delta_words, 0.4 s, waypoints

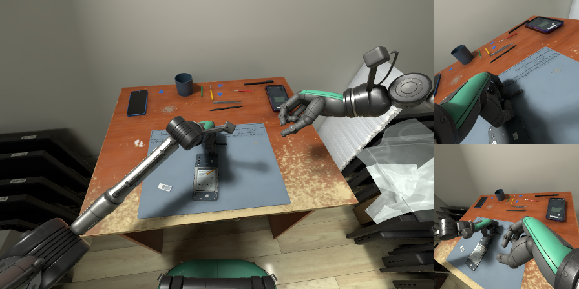R 155 323 307, -73 63 -27, -21 17 96, 10, tips 15 16 125, 20 40 112, 6 42 87, -9 33 67, -19 34 62. L -9 497 373, 26 97 0, -2 1 -100, 6, tips 18 -32 106, 18 -62 108, 6 -43 74, -10 -41 66, -21 -39 60. Base. Head 0 44. Camera 1258, 0 80 60, 100 0 0

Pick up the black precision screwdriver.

R right 0 open 1t500499500i500499501m500500502r500500499l501500501 L down 1 close 3t499497500i500503500m500500500r500500500l500500500 B500500500 E500500
